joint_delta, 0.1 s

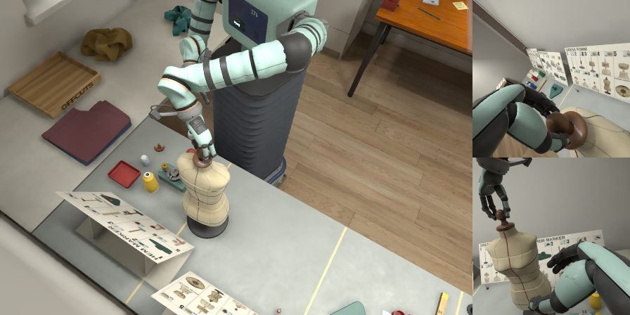R joints 24 -1 -35 123 38 -91 102, 382 104 402, 3 83 -56, 100 -4 0, 50, tips 13 8 105, 17 71 105, 3 70 105. L joints 116 52 -115 82 138 -120 172, 521 292 483, 0 1 -100, 0 -100 -1, 29, tips 13 -16 104, 20 -57 106, 5 -58 105. Torso joints 399. Base. Camera 817 707 1263, -38 -37 -85, -73 68 3

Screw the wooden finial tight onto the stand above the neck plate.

R500500500500500500500501t500500500i500500500m500500500 L500504504509490505496476t501477494i498509497m500508496 B500500500
